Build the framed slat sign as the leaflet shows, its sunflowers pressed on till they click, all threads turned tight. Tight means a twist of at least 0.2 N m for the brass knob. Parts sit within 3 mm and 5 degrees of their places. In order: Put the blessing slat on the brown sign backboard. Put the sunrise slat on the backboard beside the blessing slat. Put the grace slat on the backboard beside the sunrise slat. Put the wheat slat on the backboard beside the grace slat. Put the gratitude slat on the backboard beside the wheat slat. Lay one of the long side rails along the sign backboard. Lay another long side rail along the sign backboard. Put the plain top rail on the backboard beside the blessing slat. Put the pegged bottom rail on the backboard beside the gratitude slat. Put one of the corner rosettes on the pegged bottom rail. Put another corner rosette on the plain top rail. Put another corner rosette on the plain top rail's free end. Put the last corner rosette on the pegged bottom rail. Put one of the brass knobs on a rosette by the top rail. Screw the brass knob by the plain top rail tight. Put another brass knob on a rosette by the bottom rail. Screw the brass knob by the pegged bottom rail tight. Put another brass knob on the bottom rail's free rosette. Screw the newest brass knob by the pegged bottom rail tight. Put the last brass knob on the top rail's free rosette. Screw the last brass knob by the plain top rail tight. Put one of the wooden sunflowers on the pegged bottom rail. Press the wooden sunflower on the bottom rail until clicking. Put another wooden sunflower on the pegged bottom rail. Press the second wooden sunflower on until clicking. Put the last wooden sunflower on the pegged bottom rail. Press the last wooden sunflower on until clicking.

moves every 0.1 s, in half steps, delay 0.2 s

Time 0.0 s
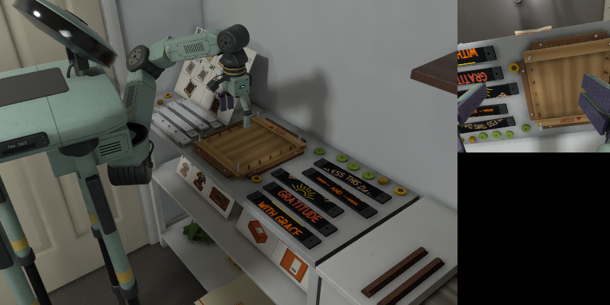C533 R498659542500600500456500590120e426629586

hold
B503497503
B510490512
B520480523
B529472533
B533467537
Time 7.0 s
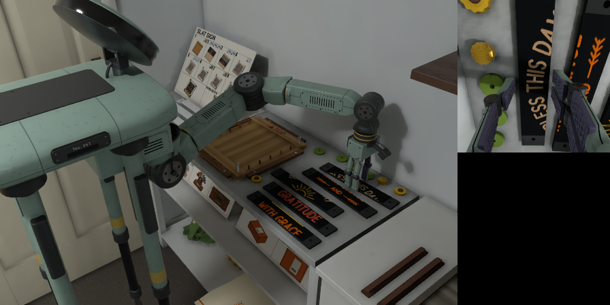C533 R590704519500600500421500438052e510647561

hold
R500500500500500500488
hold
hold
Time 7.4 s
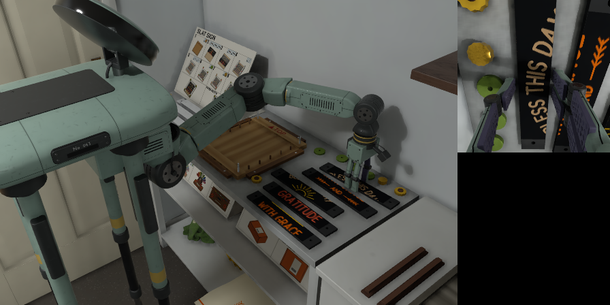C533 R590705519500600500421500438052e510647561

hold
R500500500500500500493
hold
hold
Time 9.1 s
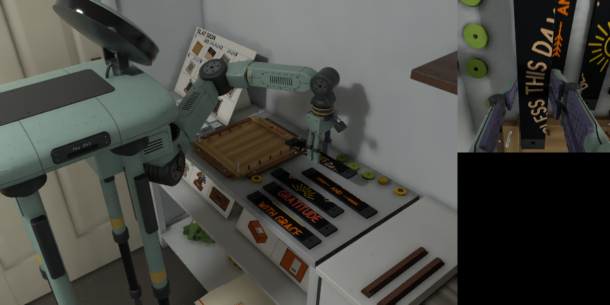C533 R559693545501600500420500440044e476643586

R432500597
R437500600500502500500
R440502603
R444500602501502501500e425500510
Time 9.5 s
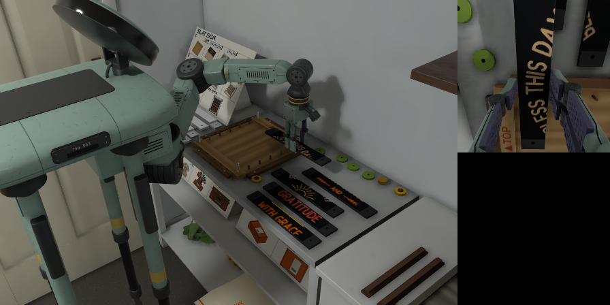C533 R544693564500600500419500441044e457645593

R449502600e433498505
R453508599501502501500e442506505
R464520578
R474528557
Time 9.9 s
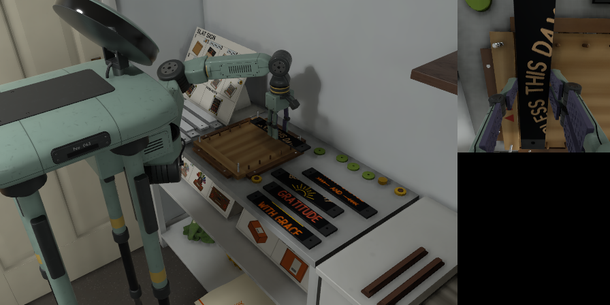C533 R532693584500600500419500442044e442647594

R488520528
hold
hold
hold
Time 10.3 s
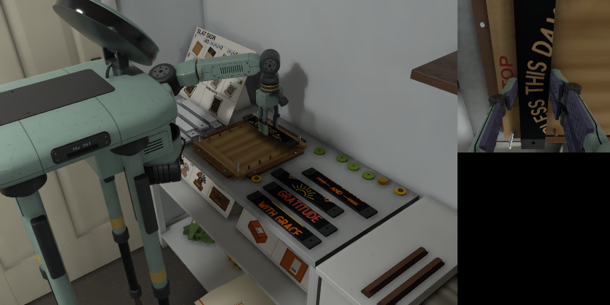C533 R528697594500600500418500442044e438650595

R500502500
R500506500
R500510500
R500512500
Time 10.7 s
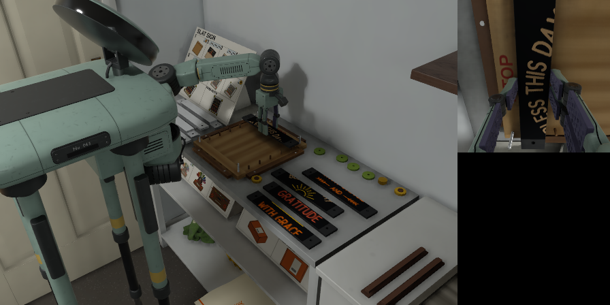C533 R528698594500600500418500442044e438650595

R500512500
R500512500
R500514500
R500510500
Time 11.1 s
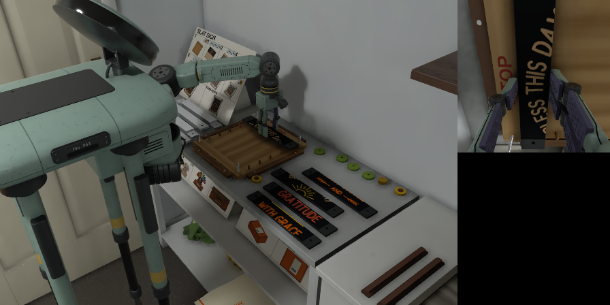C533 R528700594500600500418500442044e438651595

hold
hold
R500502500500500500510
R500502500500500500508
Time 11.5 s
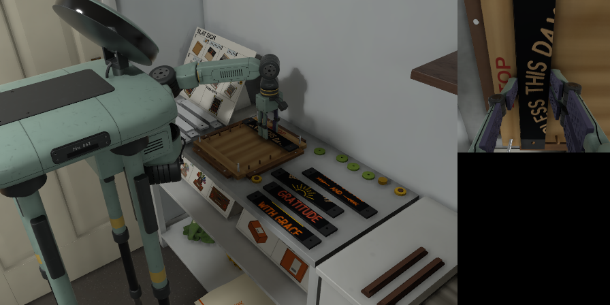C533 R528701594500600500418500442044e438651596

hold
hold
R501496499
R503480489
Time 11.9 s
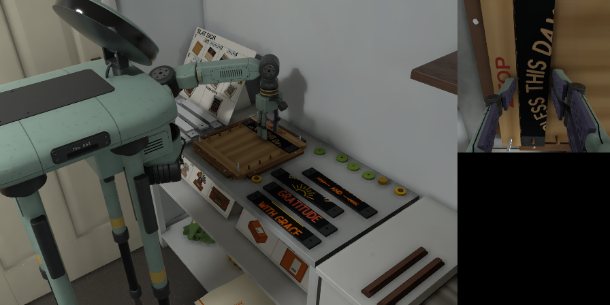C533 R527702594500600500418500442052e438651596

R507462472500500500503
R513460441
R520472416
R525484397
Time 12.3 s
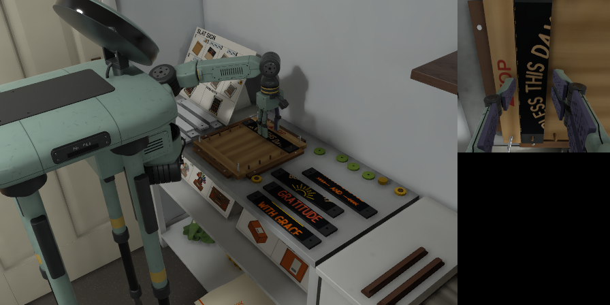C533 R529697591500600500418500442055e440648595

R526492396
R526496393
R526498396
R525500395
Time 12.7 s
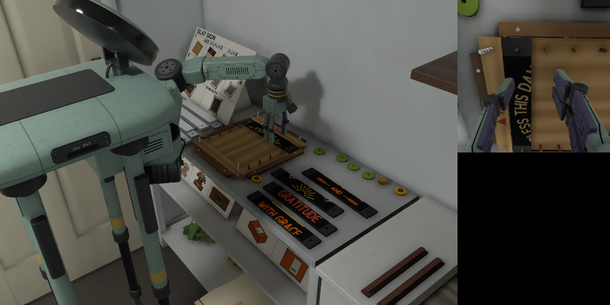C533 R534694570500600501418500442055e449644593

R525500392
R525500392e575512487
R526500393e581516484
R526504393497498500500e579504476
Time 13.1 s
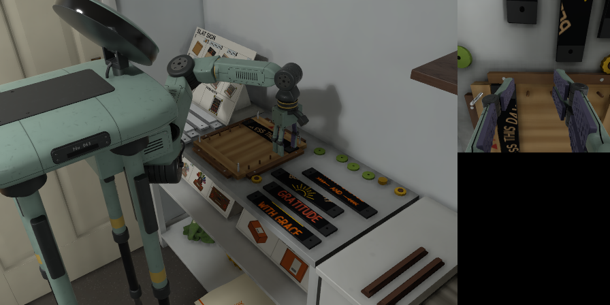C533 R539693548500600501418500442055e462641590

R525502395e573486464
R523504402e570492464
R521510412e576520470
R518518428e566530477
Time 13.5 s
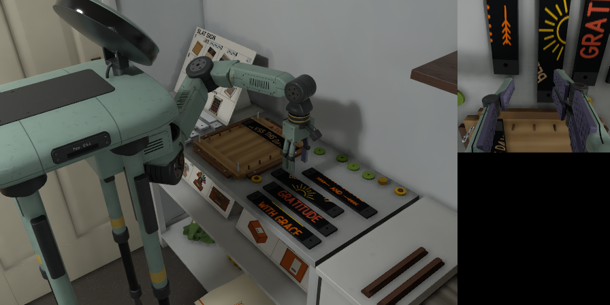C533 R545694527500600500419500442055e478641584

R512522448
R507514472
hold
hold
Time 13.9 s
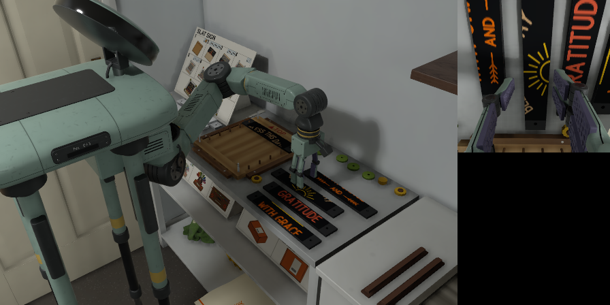C533 R549697513500600500419500441055e488645580

hold
hold
R500514500
R499526501
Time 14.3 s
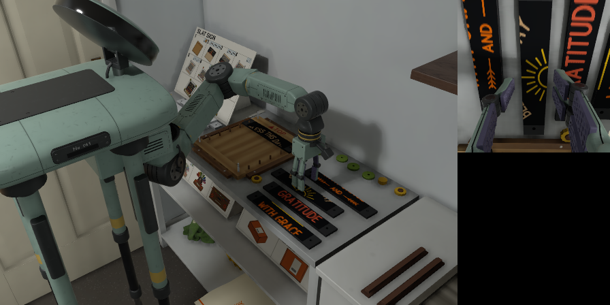C533 R549697513500600500419500442055e488645580

R499532501
R500528500
R499522499
R500516500
